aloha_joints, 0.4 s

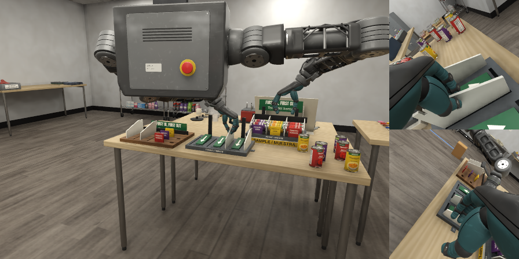R joints 50 98 -63 113 -53 64 102, 373 -398 237, 0 0 -100, 14 99 0, 49, tips 15 15 124, 21 79 126, 4 79 125, -13 79 122. L joints 57 2 -72 59 85 -59 -57, 521 -148 92, 2 -6 -100, 16 98 -6, 0, tips 16 -40 123, 24 -53 125, 7 -54 125, -10 -43 56. Torso joints 397. Base. Camera -834 -244 431, 95 21 -24, 21 -98 0
[0.998, 0.029, -1.250, 1.026, 1.491, -1.030, -0.995, 0.00, 0.016, -0.040, 0.123, 0.024, -0.053, 0.125, 0.007, -0.054, 0.125, -0.010, -0.043, 0.056, 0.878, 1.708, -1.097, 1.979, -0.927, 1.124, 1.785, 0.51, 0.015, 0.015, 0.124, 0.021, 0.079, 0.126, 0.004, 0.079, 0.125, -0.013, 0.079, 0.122, 0.397, 0.000, 0.000, 0.000]

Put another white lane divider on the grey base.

[0.986, 0.026, -1.250, 1.013, 1.492, -1.028, -1.007, 0.00, 0.023, -0.080, 0.098, 0.018, -0.032, 0.114, 0.004, -0.032, 0.111, -0.010, -0.042, 0.056, 0.878, 1.709, -1.098, 1.981, -0.926, 1.123, 1.785, 0.51, 0.015, 0.015, 0.124, 0.021, 0.079, 0.126, 0.004, 0.079, 0.125, -0.013, 0.079, 0.122, 0.397, 0.000, 0.000, 0.000]
